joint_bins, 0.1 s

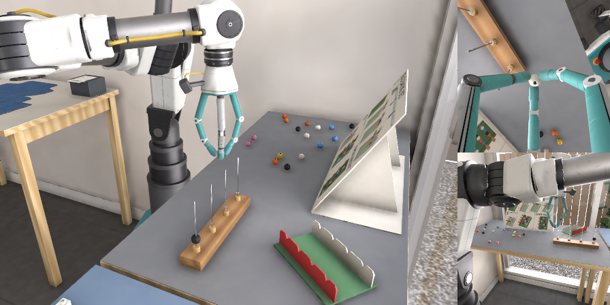R joints 76 112 -55 132 -75 94 98, 277 -404 929, 0 0 -100, -26 97 0, 13, tips 0 -11 199, 12 7 199, -11 7 199. Torso joints 237. Base. Camera 420 -1143 1283, -15 89 -43, 99 16 0

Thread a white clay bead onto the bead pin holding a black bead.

129 135 127 118 129 131 112 0 128 128 128 128 128 128 128 128 128 128 128 128 128
